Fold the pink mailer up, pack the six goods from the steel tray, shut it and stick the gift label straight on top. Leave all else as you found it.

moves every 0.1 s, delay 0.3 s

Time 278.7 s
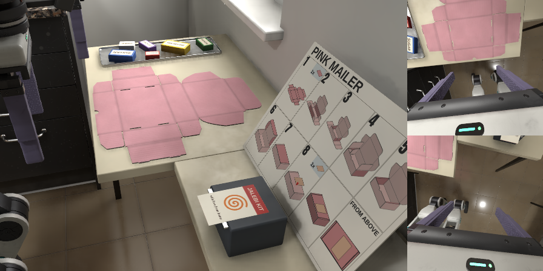C537 R432596379500600500531500405128e415562314 L424603482500600500531500405128e377547540

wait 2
R498500503501500501500
R494501507503500503500
R491502511504500504500e500498500
R487501515505500506500e501498500
R483500520507501509500e501497500
R479499524509501511500e501497501
R475496527510502512500e501497501
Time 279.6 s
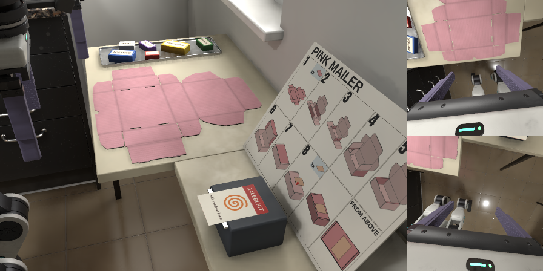C537 R429597383495600504531506405128e415561314 L424603482500600500531500405128e377547540

R471493530511503515500e501499500
R467489533512504518500e501498500
R465484535513506520500e500495500
R464477537513508523500e500497499
R465470537512510526500e501496501
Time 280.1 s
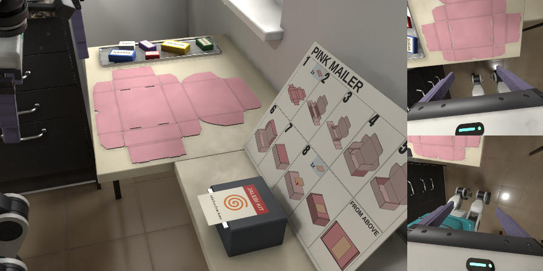C537 R415595398472593523523530407128e416560315 L424603482500600500531500405128e377547540

R468463539511512529500e502495502
R473456540511514531500e501494501
R481450540510516534500e501496501
R492445539508518537500e501496501
R505443539506520539500e501494500
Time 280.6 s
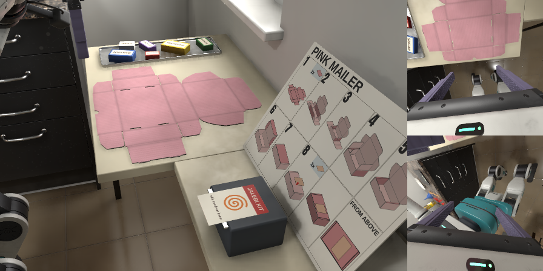C537 R396578419441564550485552416128e417557316 L424602482500600500531500405128e377546540

R519444539503522541500e501494500
R533449537501524543500e500494500 Le500500500
R548457534499525545500e500494500 Le500502500
R562469531496526546500e500494500 Le500503500
R573484527494526547500e500494500
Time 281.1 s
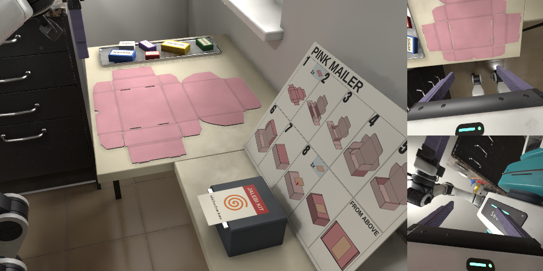C537 R398548441439510578426526438128e418554317 L424602482500600500531500405128e377546540

R579500521492527548500e500494500
R581516515490527549500e501492502
R577529512489526549500e505492507
R565537512488524547500e509492512
R549539513487522544500e512491516
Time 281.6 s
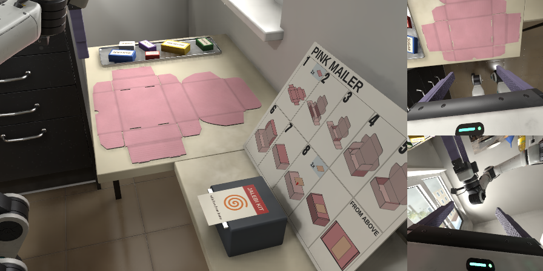C537 R436539456489486598419444483128e419550318 L424602482500600500531500405128e377547540

R533539514487520540500e514490520
R518539514487517537500e515488525
R508538512487517535500e515489527
R497539508485516533500e514490528
R488539503484516531500e512489528
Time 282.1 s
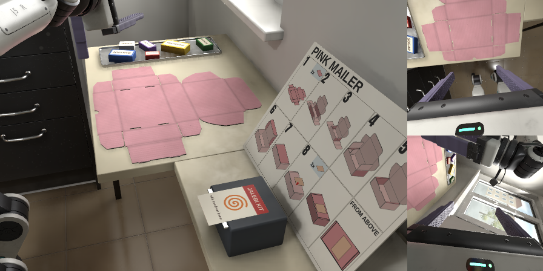C537 R463559463530519594490403523128e424544325 L424603482500600500531500405128e377547540

R482538497483515528500
R477535492482515525500
R472532488481514523500
R470527484481513520500
R469522481481512517500
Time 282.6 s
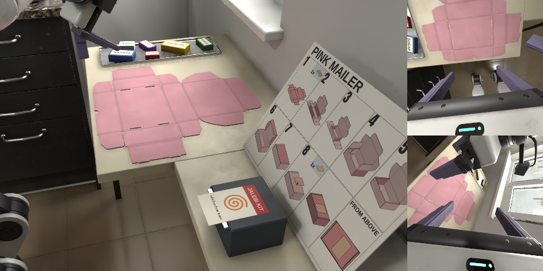C537 R458581465530563572555427541128e431538340 L424603482500600500531500405128e377547540

R469518480482511515500e503492522
R470514479482510513500e503495521
R472510478483509511500
R475506479484507508500
R478504480486506506500
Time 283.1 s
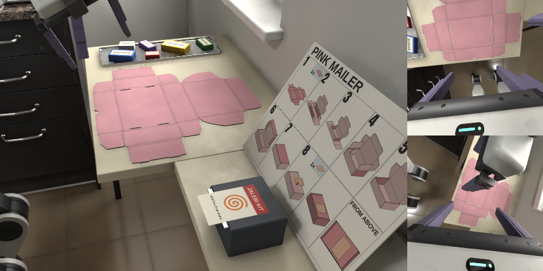C537 R441594455516591538584467542128e434531353 L424603482500600500531500405128e377547540

R481502482487506506500
R484500484489504505500e500497511
R487499487491503503500e501500508
R491500490493503502500
R494500494
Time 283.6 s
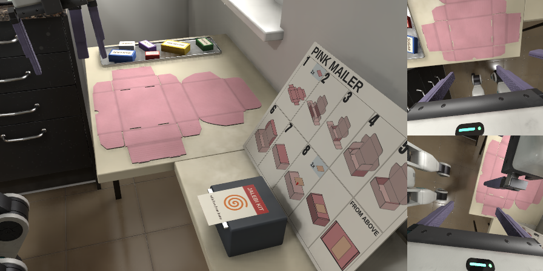C537 R428596444506599510593491536128e434527362 L424602482500600500531500405128e377547540

R497499497498500501500
R499499499499500500500
hold
hold
hold
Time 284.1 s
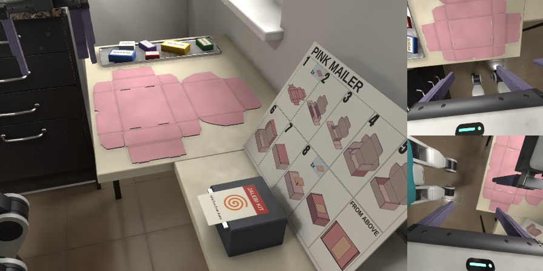C537 R424596440503600501594497534128e434526365 L424603482500600500531500405128e377547540

hold
L499500499499499500500
L497501496497497501500e498499502
L495502493495495502500e496497503
L493502489493492503500e495501505
L490500486490489505500e494503506
L488499482488487506500e492500507
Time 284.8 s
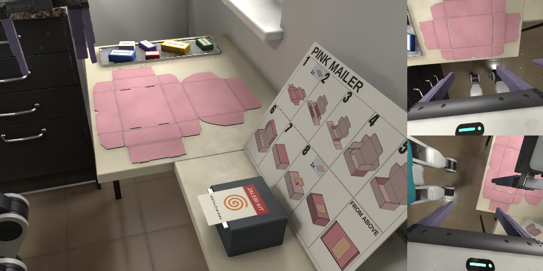C537 R424596440504600501594496533128e434526365 L423603481499600497534497406128e377547540

L487499479486484508500e490500508
L487495476484481510500e489501509
L487491474483478512500e488502510
L487486472481475514500e486504511
R500501500 L488481471479472517500e483504512
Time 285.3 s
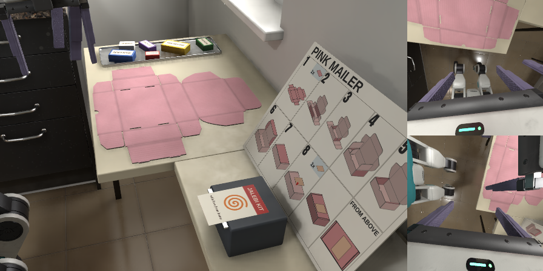C537 R424596440504600501594496533128e434527365 L417603471491596474558484420128e373547544

L492475471478470521500e483505512
L497468473477468525500e483504511
L503462476475466528500e478503513
L510457482474464532500e476504513
L518453490472464536500e476506512
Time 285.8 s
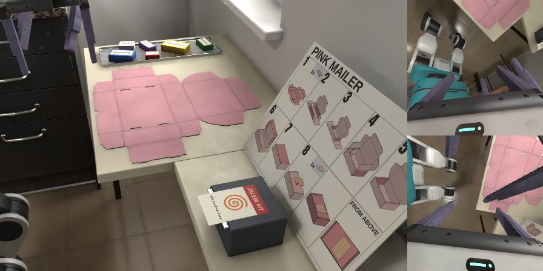C537 R425596441504600501594496533128e434526365 L411592455487574434594489469128e365549550

L526451500470464539500e475505511
L534452511469464543500e473505511
L541456523466464545500e473505509
L547462534463465547500e475504507
L552470541461467547500
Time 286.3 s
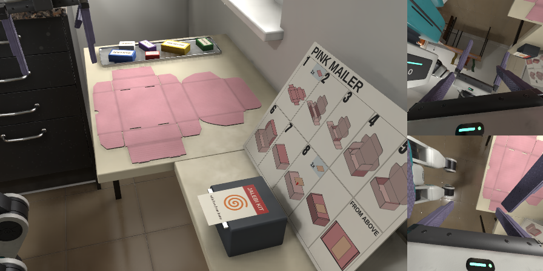C537 R424596440503600501594496533128e434526365 L421567450511528405580555525128e353550556

L553480542461469544500
L549492537465472540500
L544503529469475536500
L538512523472477533500
L530522519474478532500
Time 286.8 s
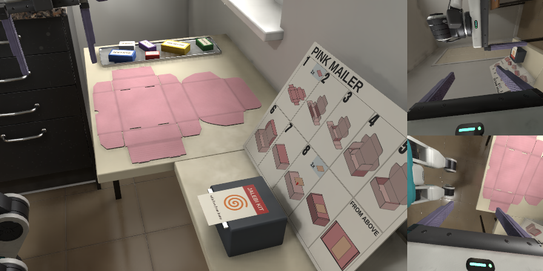C537 R424596440504600501594496533128e434526365 L448550470562496421493599489128e341552560

L522530516475479532500
L514538515477480533500
L505544512479481533500
L496548509482481532500e512503496
L487550507484481532500e513506495
